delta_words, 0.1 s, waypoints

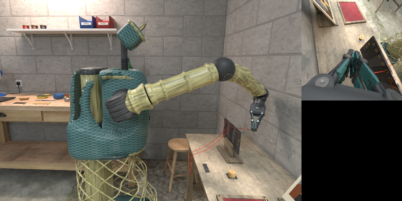R 624 401 1081, -34 79 -50, -82 0 57, 3. Base. Camera 1326, 0 22 98, 100 0 0

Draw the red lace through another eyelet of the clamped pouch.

R left 22 down 3 away 22 cw 37 close 3 B501500500
